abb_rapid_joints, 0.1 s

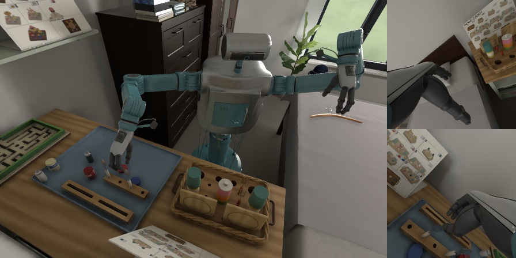R joints 119 70 -92 92 64 -69 47, 628 -469 192, 11 -5 -99, 92 -37 12, 22, tips 15 28 124, 21 65 126, 4 65 125. L joints 145 65 -72 109 98 -109 46, 431 321 394, 0 0 -100, -100 0 0, 96, tips 15 12 123, 21 -106 124, 4 -106 125. Torso joints 171. Base. Camera 1072 -215 778, -75 0 -66, -3 100 4
T_ROB_R: MoveAbsJ [118.8,69.6,-92.0,91.8,63.8,-69.3,47.2], vmax, fine, tool0;
T_ROB_R: g_MoveTo 22.0;
T_ROB_R: Set_thumb [14.8,28.4,124.2];
T_ROB_R: Set_index [20.8,65.5,125.7];
T_ROB_R: Set_middle [3.8,65.4,125.2];
T_ROB_L: MoveAbsJ [144.8,65.3,-71.7,109.5,98.5,-109.3,45.9], vmax, fine, tool0;
T_ROB_L: g_MoveTo 96.0;
T_ROB_L: Set_thumb [15.2,12.0,123.1];
T_ROB_L: Set_index [21.2,-105.7,124.2];
T_ROB_L: Set_middle [4.1,-106.2,125.3];
Set_torso [171.1];
Set_base [0.0,0.0,0.0];

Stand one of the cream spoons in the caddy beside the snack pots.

T_ROB_R: MoveAbsJ [118.3,69.7,-92.1,92.1,63.4,-68.9,47.6], vmax, fine, tool0;
T_ROB_R: g_MoveTo 22.2;
T_ROB_R: Set_thumb [15.0,28.4,124.2];
T_ROB_R: Set_index [20.8,65.0,125.7];
T_ROB_R: Set_middle [3.9,64.8,125.1];
Set_base [0.2,0.0,0.0];
